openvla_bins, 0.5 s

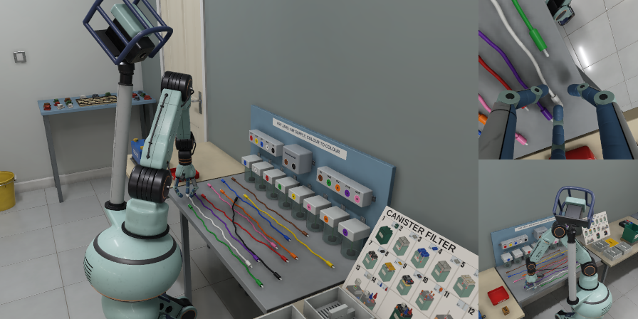R -243 156 1888, -1 93 36, -85 -19 49, 36, tips 0 -26 146, 22 13 147, -22 13 147. Base. Camera 871, 0 -93 -37

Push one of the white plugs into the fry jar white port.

135 129 135 130 128 127 31 128 133 126 122 125 124 134 125 124 128 128 128
